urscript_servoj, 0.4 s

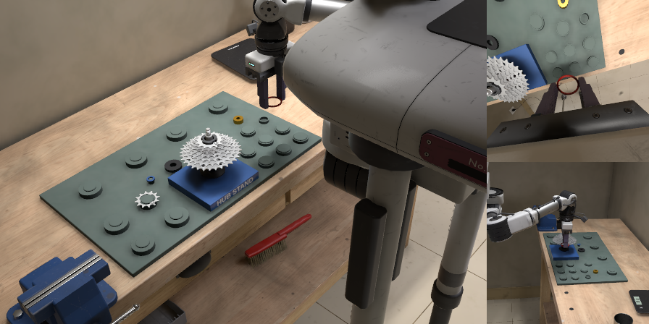R joints 88 98 -74 122 105 -98 42, 593 -169 163, 1 0 -100, -9 -100 -1, 41. Torso joints 661. Base. Camera -149 628 840, 57 -54 -62, -71 -70 -6
servoj([1.5343, 1.7106, -1.2922, 2.1340, 1.8387, -1.7179, 0.7275])
rq_move(161)
set_torso([0.661])
set_base([0.000, 0.000, 0.0000])

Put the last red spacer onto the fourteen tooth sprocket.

servoj([1.3864, 1.8922, -1.1913, 2.0801, 2.0408, -1.7129, 0.8794])
rq_move(204)
set_base([0.000, 0.000, 0.0001])
